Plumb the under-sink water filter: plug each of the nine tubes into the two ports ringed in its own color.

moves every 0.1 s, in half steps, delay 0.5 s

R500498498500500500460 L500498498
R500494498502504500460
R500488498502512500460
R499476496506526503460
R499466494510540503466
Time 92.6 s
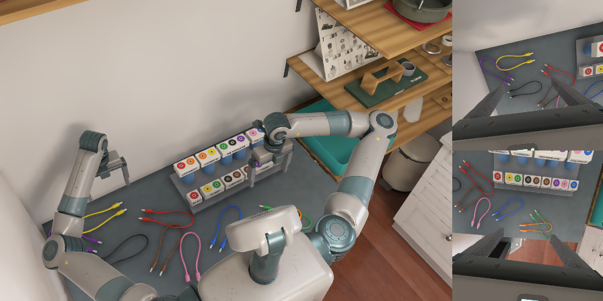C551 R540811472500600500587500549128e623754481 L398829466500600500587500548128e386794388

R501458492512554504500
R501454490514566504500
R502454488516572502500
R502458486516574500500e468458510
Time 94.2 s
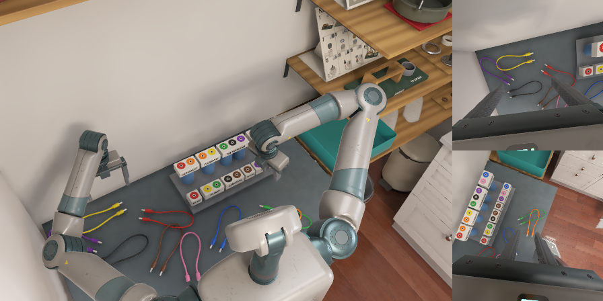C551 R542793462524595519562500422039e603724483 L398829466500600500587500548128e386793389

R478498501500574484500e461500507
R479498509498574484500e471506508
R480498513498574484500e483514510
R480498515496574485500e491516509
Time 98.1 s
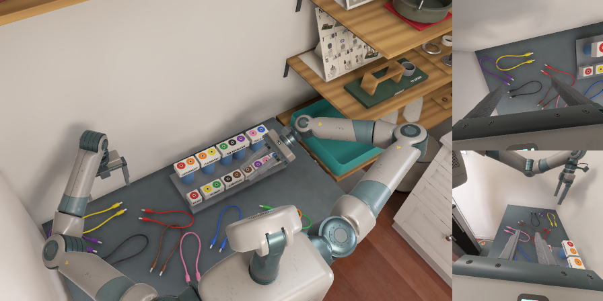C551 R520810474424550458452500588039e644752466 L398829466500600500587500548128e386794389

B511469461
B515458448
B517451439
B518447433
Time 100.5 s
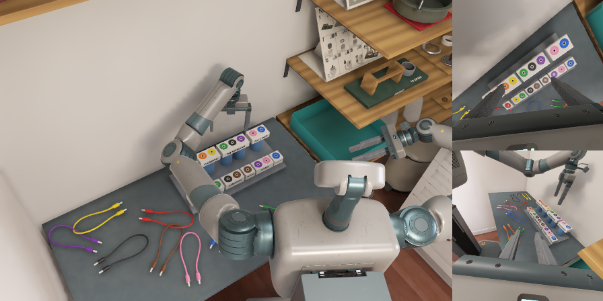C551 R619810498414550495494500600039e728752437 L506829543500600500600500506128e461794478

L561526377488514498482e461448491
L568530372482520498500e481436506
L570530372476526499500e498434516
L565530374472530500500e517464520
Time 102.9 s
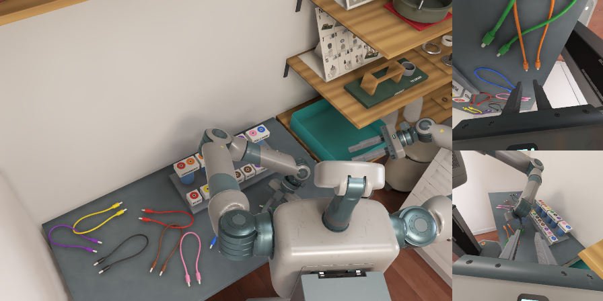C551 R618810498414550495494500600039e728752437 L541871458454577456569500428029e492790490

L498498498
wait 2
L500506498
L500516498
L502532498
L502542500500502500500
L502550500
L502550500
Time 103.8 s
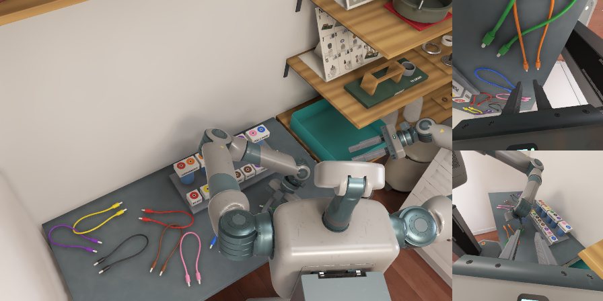C551 R619810498414550495494500600039e728752437 L541871458454577456569500428029e492790490

L500546500
L500538498
L498528498
L498518498
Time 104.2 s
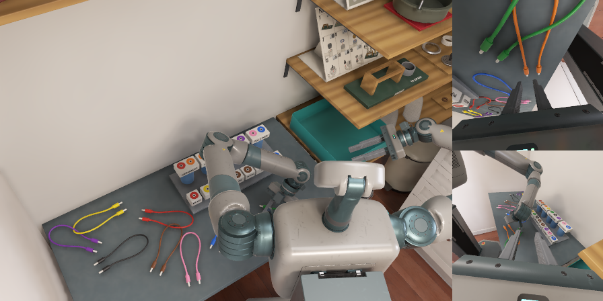C551 R619810498414550495494500600039e728752437 L541878458453576456568500427029e494795489

L498510500
hold
hold
hold
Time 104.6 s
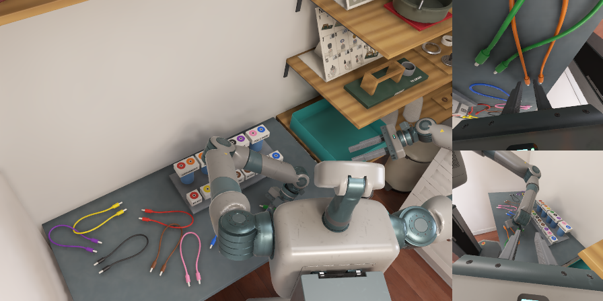C551 R619810498414550495494500600039e728752437 L542886458453576456568500427029e496800487

L498498498500502500471
hold
hold
hold
hold
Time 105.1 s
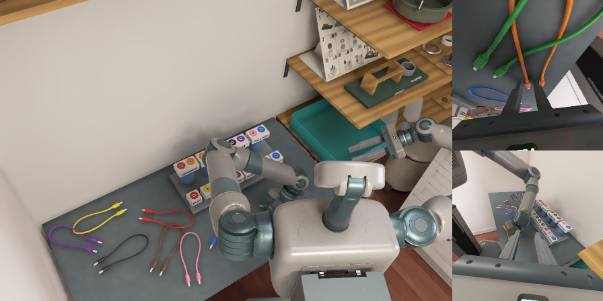C551 R619810498414550495494500600039e728752437 L542887458453577456568500427029e496800487

hold
L498490498
L500478498
L500456500502498498500
L502438502504498497500
L507418507509498491500
L513404512512500487500e475426519
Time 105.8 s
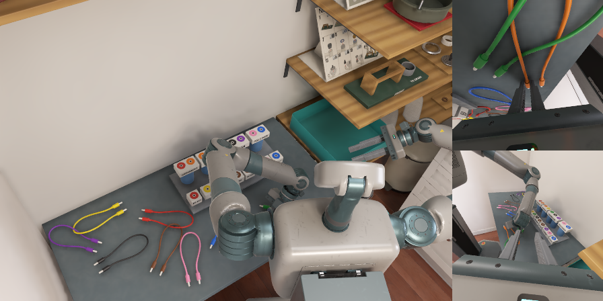C551 R619810498414550495494500600039e728752437 L542887458453576456568500426013e496800487

L520394517515498482500
L525392522517498480500
L533394529521498479500
L536398533523498477500
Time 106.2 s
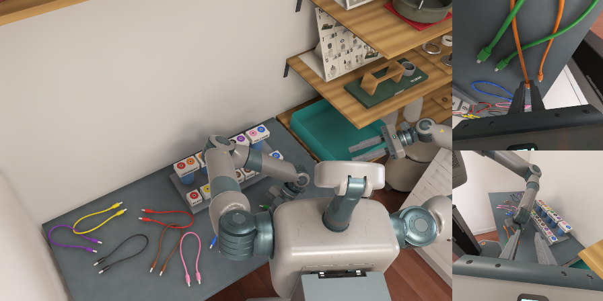C551 R619810498414550495494500600039e728752437 L542879459454578458568500427013e493794489

L541400538524498475500
L545402540526498471500
L545404542528498471500
L545404542528496469500
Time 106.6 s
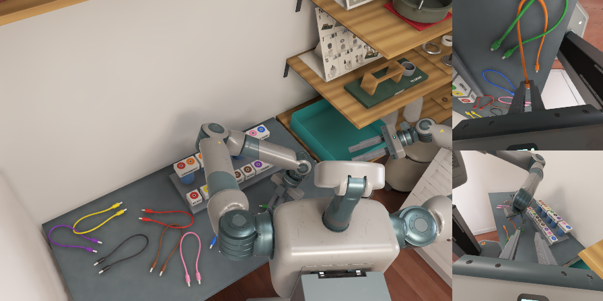C551 R619810498413550495494500600039e728752437 L546860462464587466569500427013e488779492

R492500497 L543402538528496469500
R486504498500502500500 L538398535530498470500
R474508499500504500500 L531394528533498468500
R462514501500506500500 L519394525533498468500
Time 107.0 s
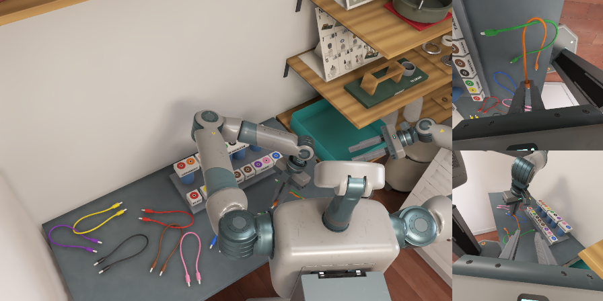C551 R619810498413550495494500600039e728752437 L554842470479596480570500428012e484766492

R445522501502508500500 L492406529531498468500
R433526503502510500500 L460426541530498470500
R423530504502512500500 L434452554530496470500
R419534505502516500500 L419472562530496470500e353526422
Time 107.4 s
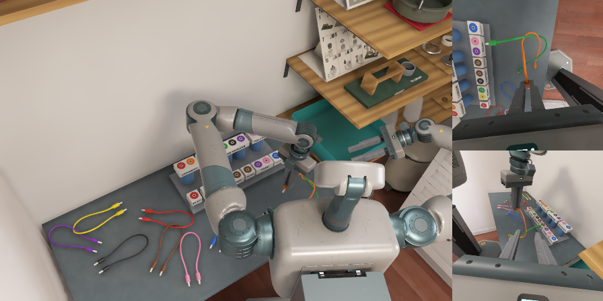C551 R617810498413550495495500600039e727752438 L562824477498600498571500430012e479754491

R417536505502518500500 L413486565530498472500
R417536503502520502500 L412492567530498472500
R419534503502520502500 L412496567530498474500
R419534505504522503500 L412500569530496474500
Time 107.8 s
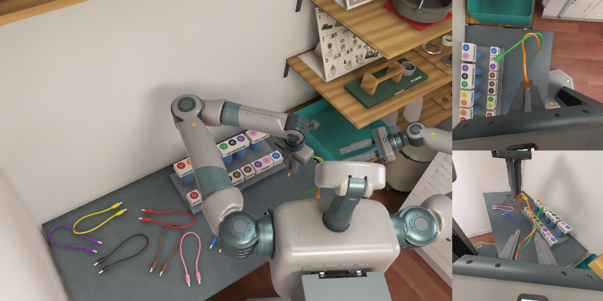C551 R608815499413550500500500600039e724752445 L560808484517597518572500431012e461749483

R418534507504522501500 L410502569529496476500
R418536507504522501500 L410504571527496477500
R418536507502522500500 L408506570525498479500
R418536507502520500500 L410506569523498481500
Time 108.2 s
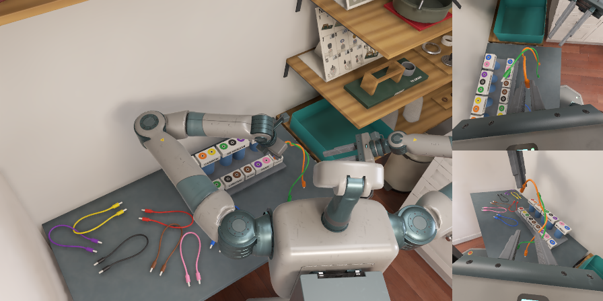C551 R592821500413549510511499599039e717752457 L545806496534587535573499432012e435758465

R420534509502520500500e409532579 L415506565518498484500e451514411
R422534510504520501500e416554568 L421506560516498486500e467506431
R424534510502518500500e422566556 L433506552
R430532511502516500500e421558550 L446506541
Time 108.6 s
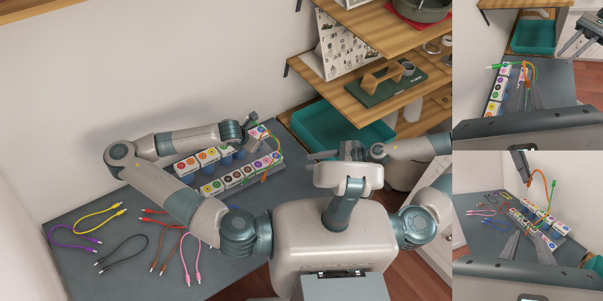C551 R577828502415548522524497597039e703750473 L529807509545574550574500433012e418767444

R436528510502512500500e426546543 L464504529
R446524509502510502500e431534535 L477502519
R457518508502508502500e444526527 L489498509
R467512508e459518519 L498496500502500500500
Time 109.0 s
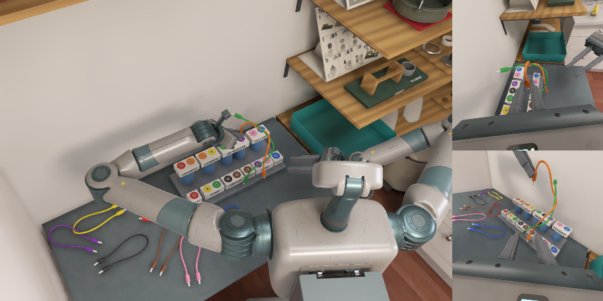C551 R562835504419547533536496593039e687758486 L513808521552563557575499433012e411769430

R477508507e470512512
R485504504500502500500e479510507
hold
hold
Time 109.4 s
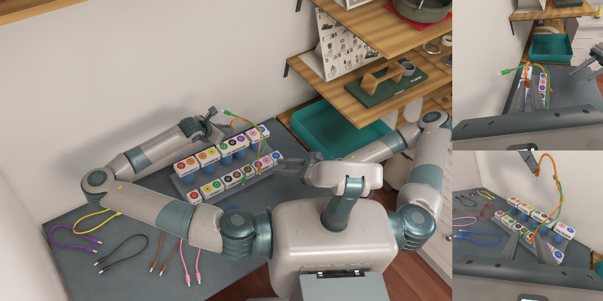C551 R551840506421547540543496590039e674765493 L506809527552562558575500434012e410768428

hold
R502498498
hold
hold
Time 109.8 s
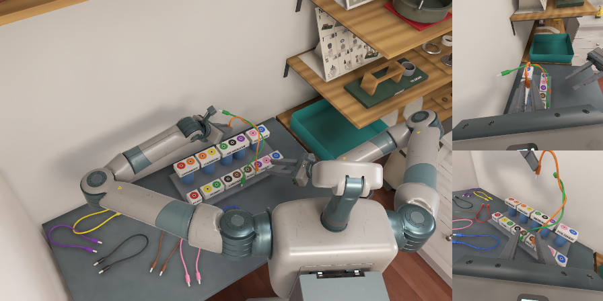C551 R546842507422547541544496589039e670767495 L506809527552562559575500434012e410768428

hold
R504498499
R508498499 L506498499
hold
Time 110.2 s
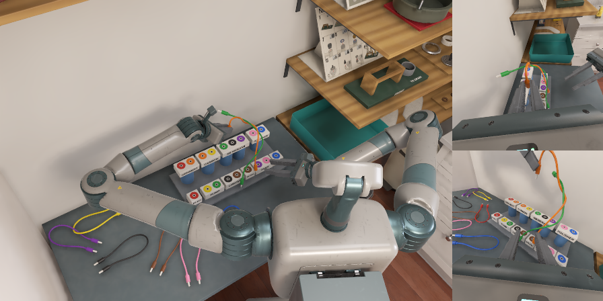C551 R546842507422547541545496589039e670767495 L506809527552562559575500434012e410768428

hold
L504496497
L503496496
hold
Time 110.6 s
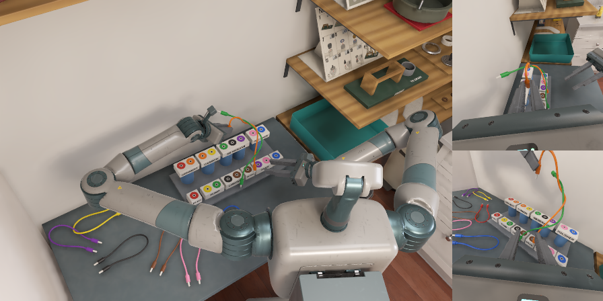C551 R546842507422547541545496589039e670767494 L506809527552562559575500434012e410769428

hold
hold
hold
hold
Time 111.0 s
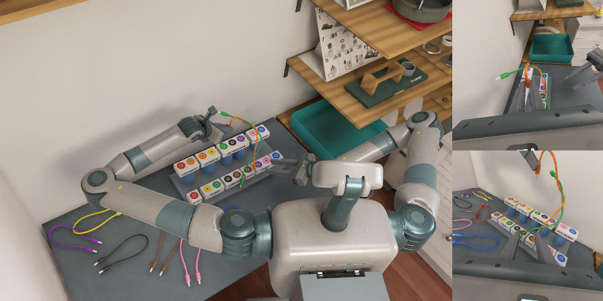C551 R547842508422547541545496589039e671767494 L506809527552562559575500434012e410769428

hold
hold
hold
hold
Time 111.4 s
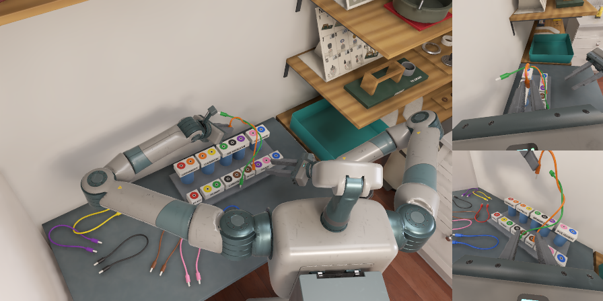C551 R547842508422547541545496589039e671767494 L506809527552562559575500434012e410769428

hold
hold
hold
hold
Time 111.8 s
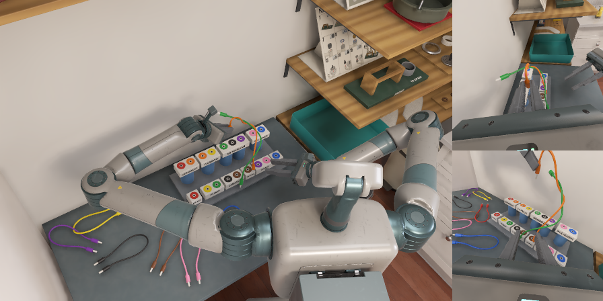C551 R547842508422547541545496589039e671767494 L506809527552562559575500434012e410769428

hold
hold
hold
hold
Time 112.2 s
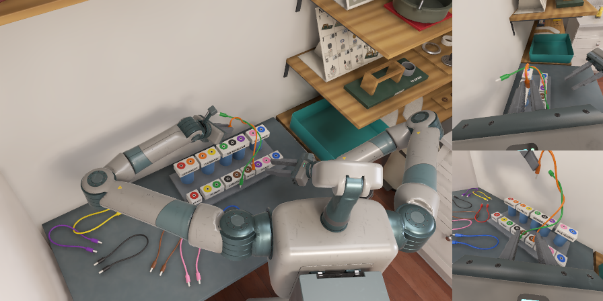C551 R547842508422547541545496589039e671767494 L506809527552562559575500434012e410769428

R504492499 L502488498
R506486501 L502476498
R507472505502500502500 L502454498
R509462507 L502434500500498498500
R513446510503500504500 L503412506500494500500
R516434514503500506500 L502396512500492500500
R517422520503500508500e537452483 L501394522500490500500
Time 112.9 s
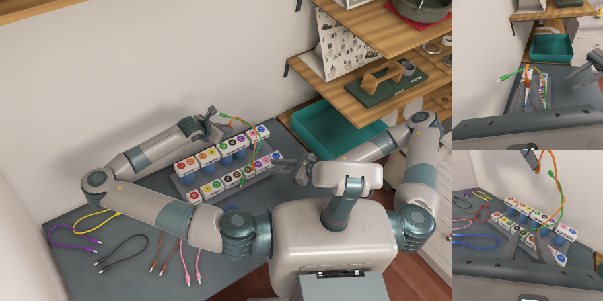C551 R547841508422547541545496589039e671766494 L506808527552562559575500434012e410768428

R515418522503500510500e533450482 L500400532502490500500e515462538
R511416524503498510500 L501420540502492500500
R507422525503498508500 L500442542
R501432526503500506500 L499466536500496498500
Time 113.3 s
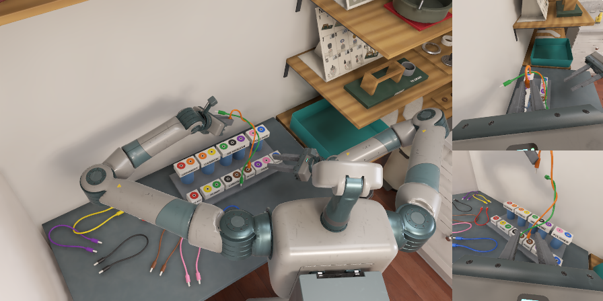C551 R549833510421544542545495589039e675761492 L506794528550562560577500436012e411764430

R493444525503500506500 L501480526
R483462522 L500490514
R479478519501500504500 L499494504502500500500
R482490514
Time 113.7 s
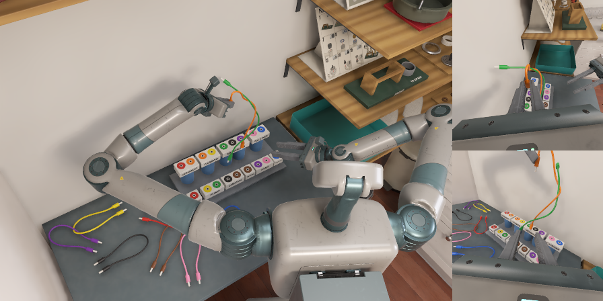C551 R551818515418539542545497589039e681752489 L506779535547562562580500439012e414758437

R487498506
Re491502505
R500500500
hold
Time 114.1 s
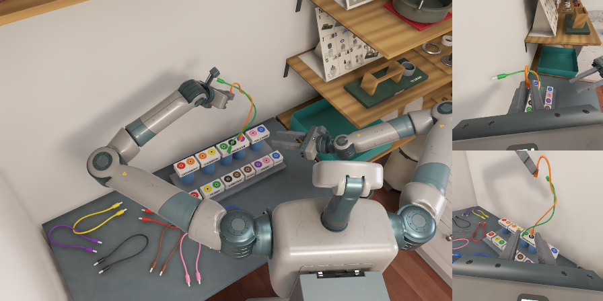C551 R548811519417536543545497589039e681749489 L506777539547562563580499440012e415757439

hold
hold
hold
hold
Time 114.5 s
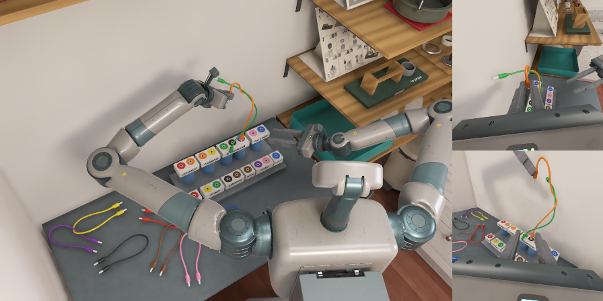C551 R547811520417536543545497589039e679749490 L505777539547562563580500440012e415757439

hold
hold
hold
hold
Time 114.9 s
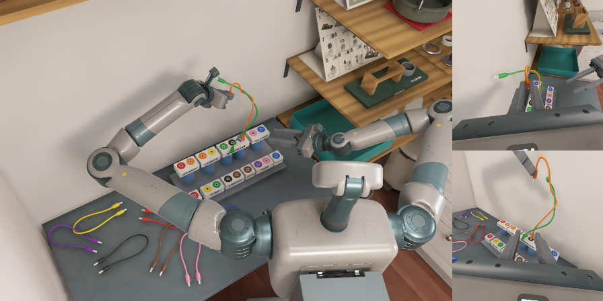C551 R547811521417536543545497589039e679749490 L505777539547562563580500440012e415757439

hold
hold
hold
hold
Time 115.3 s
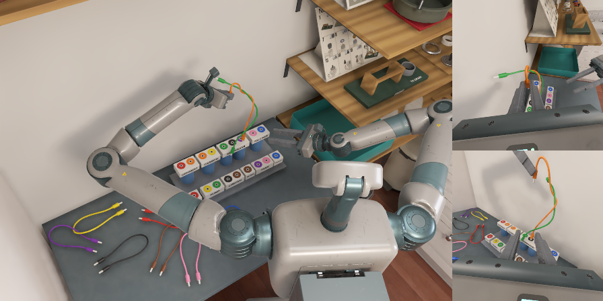C551 R547811521417536543545497589039e679749490 L505777539547562563580500440012e415757439

hold
hold
hold
hold
hold
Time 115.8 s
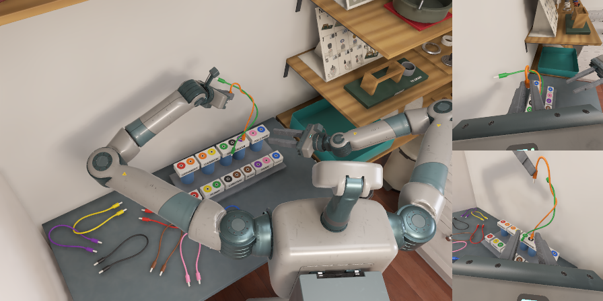C551 R547811521417536543545497589039e679749490 L505777539547562563580500440013e415757439

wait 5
R497492492504500501500
R492486487506500497500
R481478477515500494500
R472470470522500489500e443452519 L503498496
R460466466530500486500e424442524
R452460467535500482500
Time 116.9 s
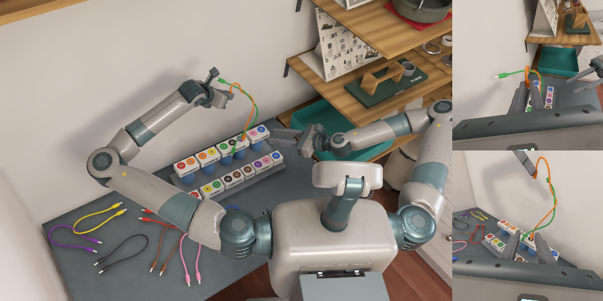C551 R546811520417535543545496589039e679749490 L505777539547562563580500440013e415757439

R451464473532500484500
R458470480526500487500
R470480486517500492500
R481486489511500495500
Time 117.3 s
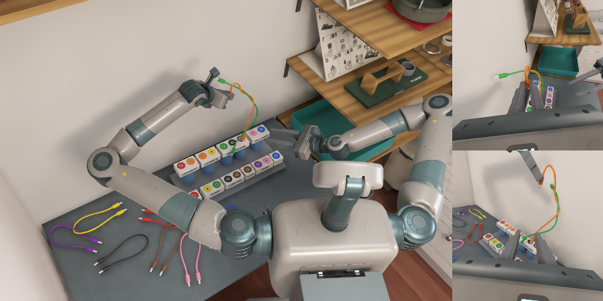C551 R542806516419535547544483588039e670741493 L506777539547562563580500440013e415757439

R491492493
hold
hold
R502498498
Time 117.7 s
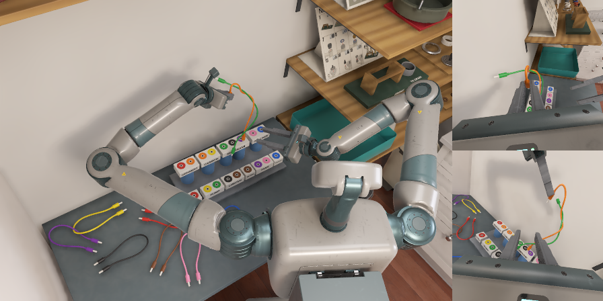C551 R533801513422533553542464584039e655733496 L505777539547562563580500440013e415757439

hold
hold
hold
hold
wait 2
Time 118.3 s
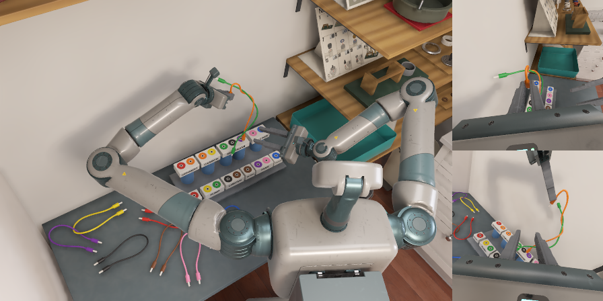C551 R532800512422532554541462583039e653732496 L505777539547562563580500440013e415757439

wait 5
R499506504502500500500e492506503
R495516509506500499500
R487530520512498500500
R482540528516498498500
R473544537518498498500e469554518
R464540540516498498500e457546517
R455528538512498498500
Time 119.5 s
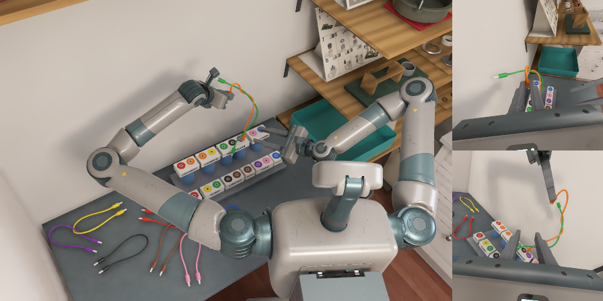C551 R531801513422532554541461582039e652733497 L506777539547562563580500440013e415757439

R451516534506500499497
R456510528
R463508521500500500496
R476504515e475506503
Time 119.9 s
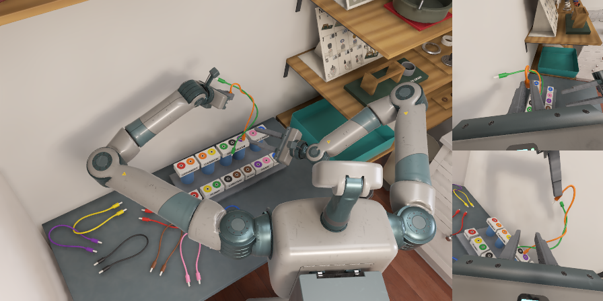C551 R526809519422527556539452579039e646742500 L506777539547562563580500440013e415757439

R485500508e482500502
R495498505e490500501
R500498500e496502501
Re500502500
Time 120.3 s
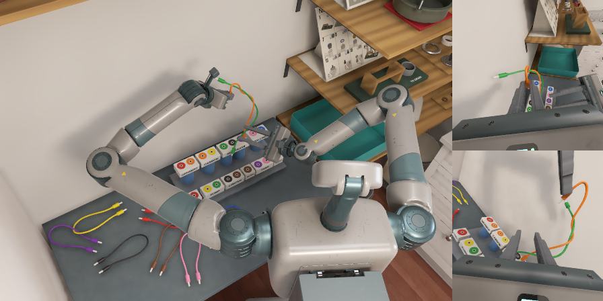C551 R518812525422526556539450577033e639746501 L505777539547562563580500440013e415757439

R503498496500500500467
hold
hold
R502498498
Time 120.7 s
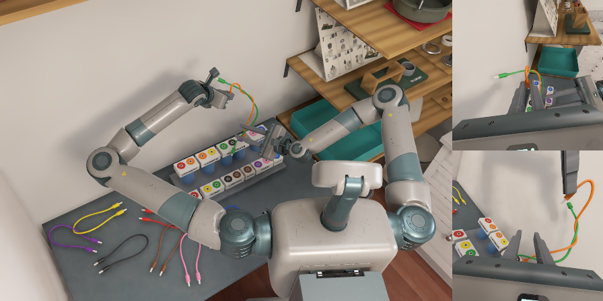C551 R515813527422526556539450577033e637746502 L505777539547562563580500440013e415757439

hold
hold
R502498498500500500540
hold
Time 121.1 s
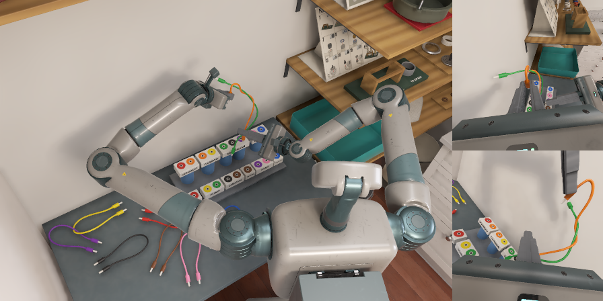C551 R515813527422526556539450578000e637745501 L505777539547562563580500440013e415757439

hold
hold
hold
hold
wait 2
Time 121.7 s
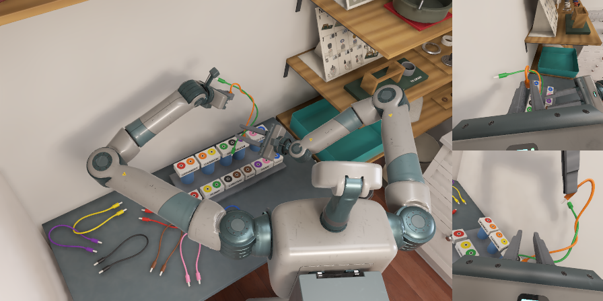C551 R515813527422527556539450578040e637745501 L505777539547562563580500440013e415757439

R507496495
R513496490
R529494482
R546492472e537496497
R561488464e551496493
R570486457e560494490
R570488457
R562488462e570516489
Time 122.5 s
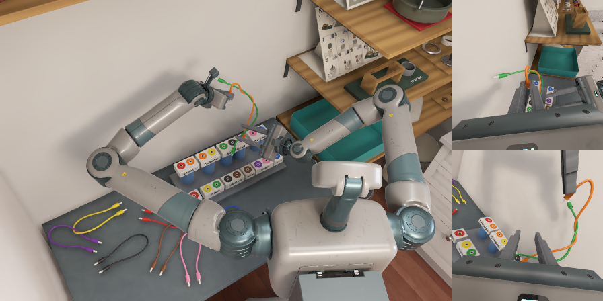C551 R517812526422527556539450578040e638745501 L505777539547562563580500440012e415757439

R548492470e562524490
R535494478e545520492
R522496487e523508495
hold
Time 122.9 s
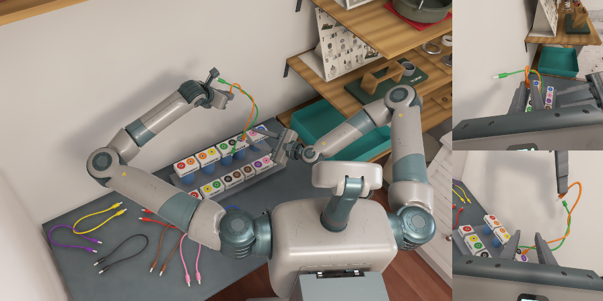C551 R529811519422527556539450577040e649744500 L506777539547562563580500440012e415757439

hold
hold
hold
hold
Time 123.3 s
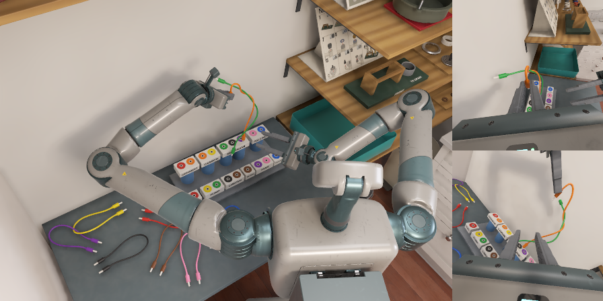C551 R536809515422527556539450578040e657747498 L506777539547562563580500440012e415757439

hold
hold
hold
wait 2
R504490499498498500500
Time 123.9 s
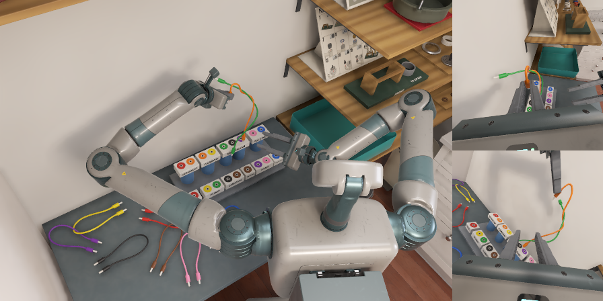C551 R536810515422527556539450578040e658747498 L505777539547562563580500440012e415757439

R504482499495496495500
R502470502488490486500
R496464503483486480500
R487460506481484477500
R481464504483484478500
R483472504486488482500
R488480502492492487500
